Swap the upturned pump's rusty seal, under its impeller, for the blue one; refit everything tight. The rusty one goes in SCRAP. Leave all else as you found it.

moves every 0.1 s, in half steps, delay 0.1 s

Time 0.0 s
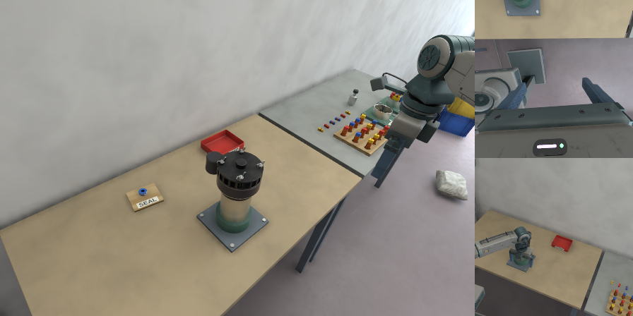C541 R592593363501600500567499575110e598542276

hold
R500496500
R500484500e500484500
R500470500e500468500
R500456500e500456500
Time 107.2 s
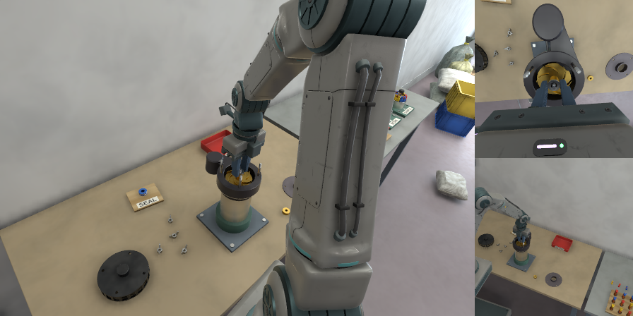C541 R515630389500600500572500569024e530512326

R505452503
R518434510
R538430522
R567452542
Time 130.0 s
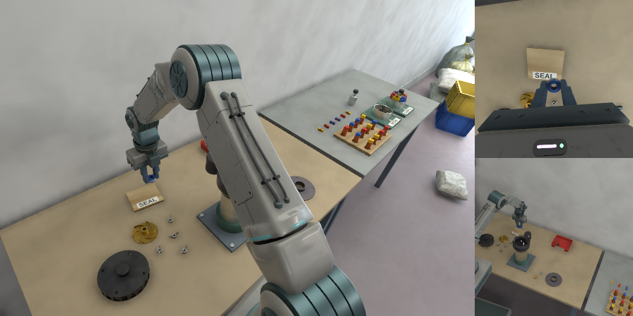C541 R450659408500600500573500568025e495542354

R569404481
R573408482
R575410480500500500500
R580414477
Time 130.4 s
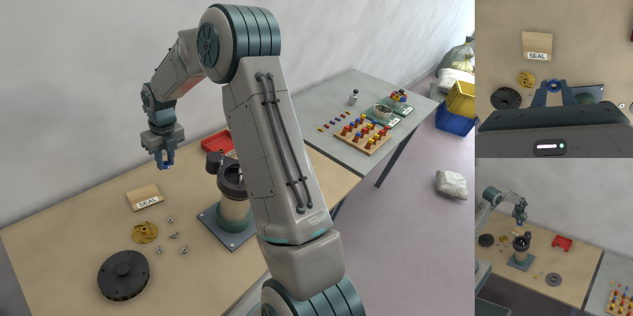C541 R464640404500600500573500568025e507527344

R584418476
R589426475
R593434476
R599444473
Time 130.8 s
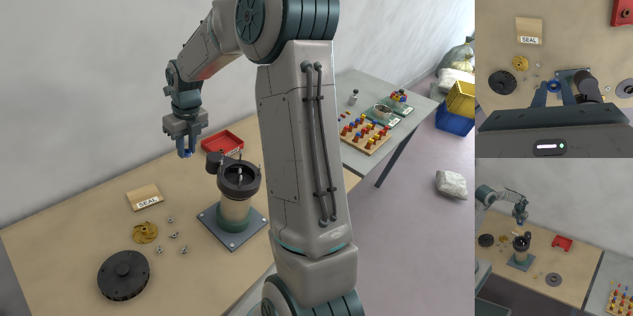C541 R482624399500600500573500568025e519516332

R606454472
R608470471
R610490469
R595520474
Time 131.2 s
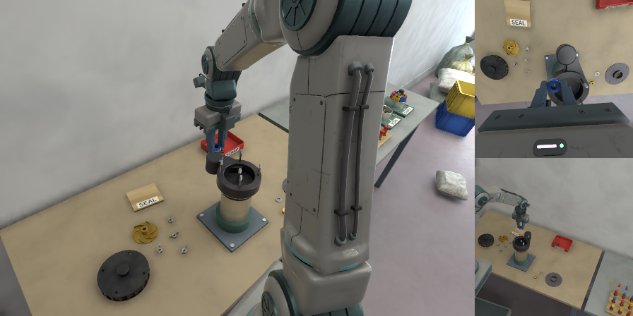C541 R503616393500600500573500568025e528510321

R565554482
R534560493
R513536496
hold
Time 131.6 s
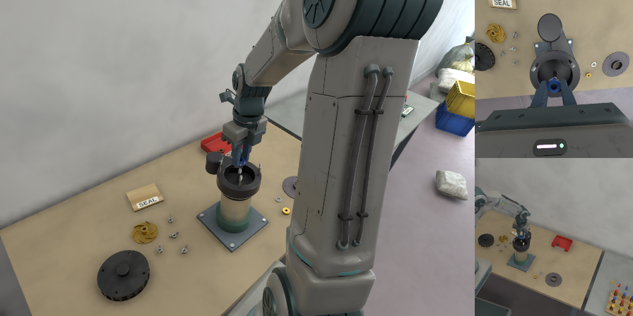C541 R515625390500600500573500568025e530510323

hold
hold
R500508502
R500516500
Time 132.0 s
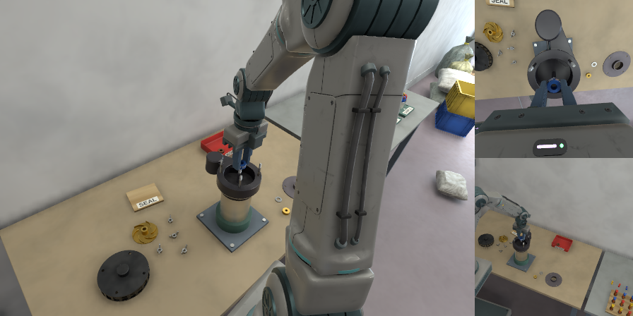C541 R515625389500600500573500568025e530510323

R500522500
R500520502
R500514500
hold
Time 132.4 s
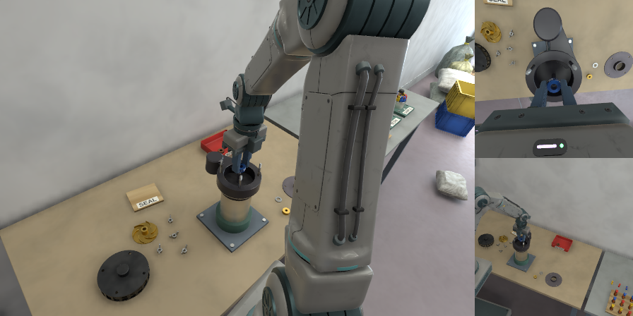C541 R515629389500600500573500568025e529512325

hold
hold
R500528500
R500554500
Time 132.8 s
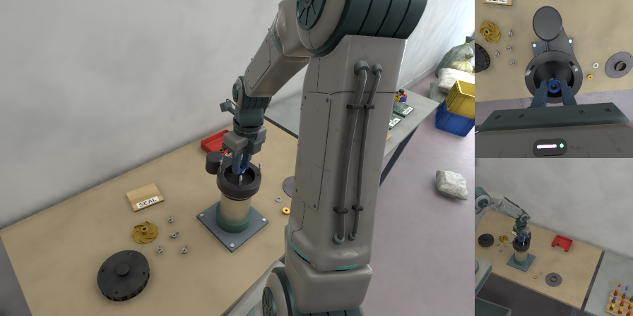C541 R515633389500600500573500568025e529512327

R500562500
R500554500e502518539
R500544500e504516531
R502534500
